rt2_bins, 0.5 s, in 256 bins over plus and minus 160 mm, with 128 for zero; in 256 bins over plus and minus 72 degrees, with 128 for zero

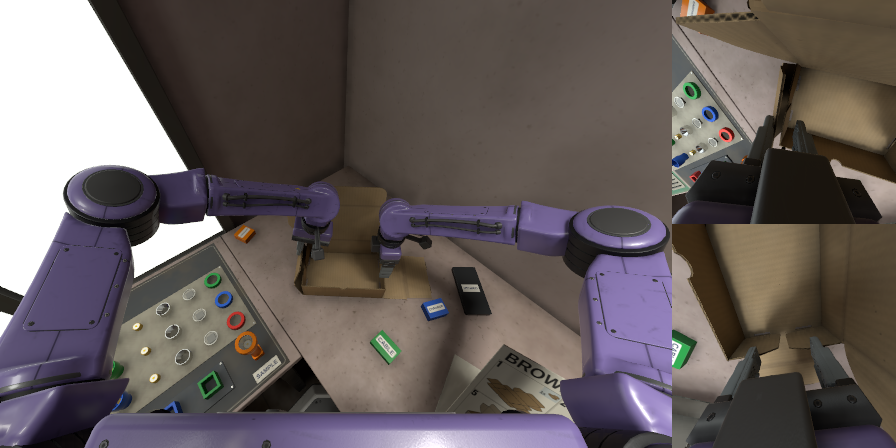R 493 -139 82, 1 0 -100, 100 -2 1, 72. L 501 84 133, 1 24 -97, -5 -97 -24, 30. Base. Head 0 52. Camera 122 1 736, 62 0 -79, 0 -100 0

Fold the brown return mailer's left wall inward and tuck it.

0 128 128 128 128 128 128 59 132 203 147 78 131 127 158 128 128 128 128 128
